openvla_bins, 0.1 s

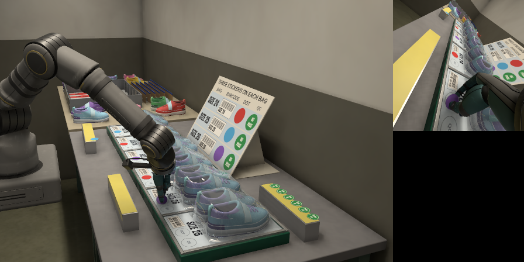R -91 177 1059, -1 96 27, 12 -26 96, 2, tips 12 28 104, 13 50 105, 5 37 63. Base. Camera 505, 1 -95 -30

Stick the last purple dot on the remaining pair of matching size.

128 128 129 131 128 127 0 129 131 127 128 125 127 128 128 127 128 128 128
